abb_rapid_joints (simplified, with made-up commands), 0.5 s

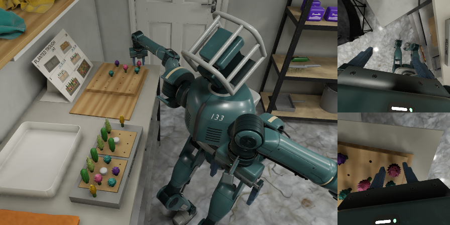R joints 104 137 -82 50 -115 87 -149, -195 -784 70, -9 -15 -98, -86 51 0, 48. L joints 139 59 -96 112 -52 113 -121, 320 260 352, 0 0 -100, 0 -100 0, 110. Torso joints 364. Base. Camera 727 416 960, -54 -53 -66, -71 70 2
T_ROB_R: MoveAbsJ [104.2,137.4,-82.3,49.5,-114.6,87.4,-149.2], v10, fine, tool0;
T_ROB_R: g_MoveTo 47.9;
T_ROB_L: MoveAbsJ [138.7,59.1,-95.7,111.5,-51.6,113.2,-120.6], v10, fine, tool0;
T_ROB_L: g_MoveTo 110.0;
Set_torso [363.9];
Set_base [0.0,0.0,0.0];

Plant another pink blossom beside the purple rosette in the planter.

T_ROB_R: MoveAbsJ [104.0,137.4,-82.2,49.6,-114.5,87.5,-149.2], v10, fine, tool0;
T_ROB_R: g_MoveTo 0.3;
Set_base [0.1,0.0,0.0];
